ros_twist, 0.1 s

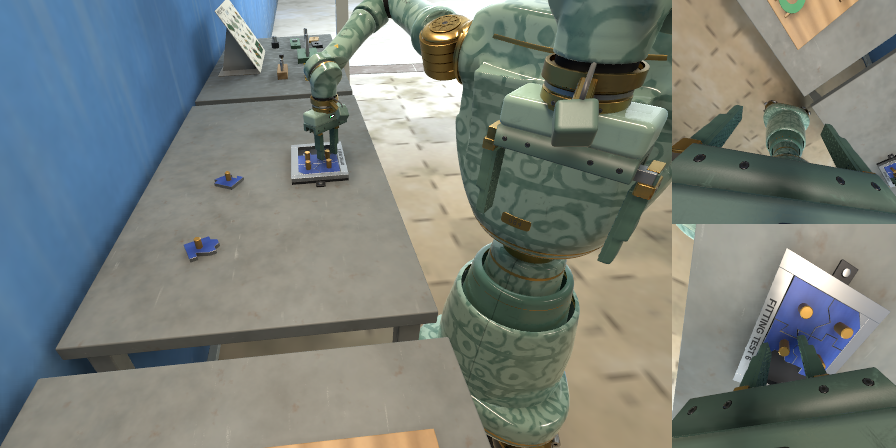R 199 -505 35, 0 0 -100, 100 -1 0, 38. L 501 131 277, 0 0 -100, 0 -100 0, 110. Base. Camera 864 218 516, -55 -59 -59, -71 71 -4

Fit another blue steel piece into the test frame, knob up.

right_twist: {linear: {x: 0.002, y: -0.001, z: 0.067}, angular: {x: 0.00, y: 0.00, z: 0.00}}
right_gripper: {position: 0.038}
left_twist: {linear: {x: 0.000, y: 0.000, z: 0.000}, angular: {x: 0.00, y: 0.00, z: 0.00}}
left_gripper: {position: 0.110}
cmd_vel: {linear: {x: 0.000, y: 0.000}, angular: {z: 0.00}}
